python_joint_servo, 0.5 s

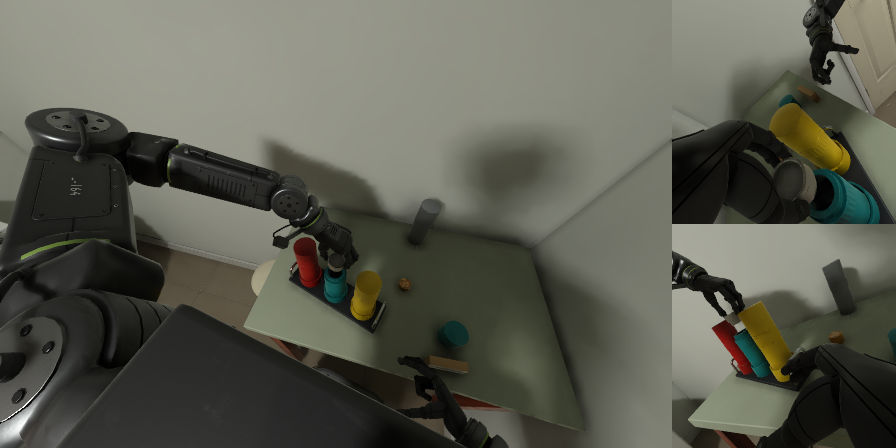R joints -50 14 4 124 94 -54 -21, 197 -87 102, -17 92 -34, 98 18 0, 77, tips 13 -6 105, 20 84 105, 5 84 105, -8 34 55, -18 32 50. L joints 101 61 -124 128 97 -33 -30, 367 133 197, 1 0 -100, -9 100 0, 37, tips 13 -14 104, 20 -64 105, 5 -65 105, -8 -35 47, -18 -35 43. Torso joints 872. Base. Head 23 52. Camera 120 30 676, 57 24 -78, 39 -92 0
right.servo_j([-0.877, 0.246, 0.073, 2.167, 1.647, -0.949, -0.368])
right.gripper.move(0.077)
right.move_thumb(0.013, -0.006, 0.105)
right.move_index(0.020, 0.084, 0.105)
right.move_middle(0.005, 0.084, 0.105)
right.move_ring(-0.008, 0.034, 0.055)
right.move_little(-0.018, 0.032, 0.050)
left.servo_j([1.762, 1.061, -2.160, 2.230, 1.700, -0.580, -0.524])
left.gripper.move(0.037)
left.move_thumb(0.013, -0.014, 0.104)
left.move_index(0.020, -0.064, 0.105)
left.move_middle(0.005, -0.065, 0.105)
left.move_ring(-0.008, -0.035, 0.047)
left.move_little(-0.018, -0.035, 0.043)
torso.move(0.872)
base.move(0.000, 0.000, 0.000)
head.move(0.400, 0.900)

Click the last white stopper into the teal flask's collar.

right.move_thumb(0.013, -0.006, 0.104)
right.move_ring(-0.008, 0.034, 0.054)
left.servo_j([1.721, 1.058, -2.171, 2.220, 1.684, -0.559, -0.552])
left.gripper.move(0.023)
left.move_thumb(0.014, -0.033, 0.100)
left.move_index(0.019, -0.055, 0.104)
left.move_middle(0.005, -0.055, 0.103)
